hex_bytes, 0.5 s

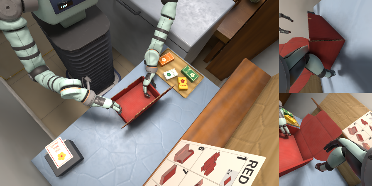R -51 730 201, 35 93 -12, 88 -37 -29, 51, tips 12 8 104, 18 72 105, 3 72 105. L 151 882 357, 46 77 -43, 63 5 78, 52, tips 12 -8 104, 17 -72 106, 4 -74 106. Base. Camera 903, 9 93 36, 100 -9 0

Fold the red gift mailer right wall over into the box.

8008008008008008005AA8008008008008008008008008008008008008008008001AE8008457F37FF7D68017FF7FB7FC800800800
